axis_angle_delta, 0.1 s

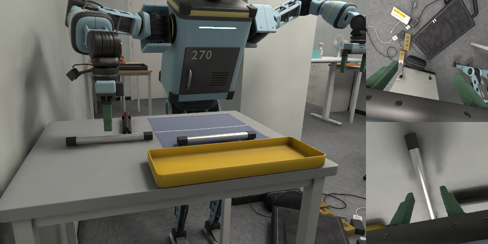R 513 -495 55, 0 -1 -100, -100 9 0, 52. L 276 647 149, -1 0 -100, 0 -100 0, 110. Base. Camera 1275 -542 275, -91 31 -28, 33 95 1

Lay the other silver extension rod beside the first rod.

right position: 0.0 -0.3 0.0; rotation: -0.93 0.27 0.26 0.2
left position: 0.0 0.0 0.0
base: 0.0 0.0 0.0
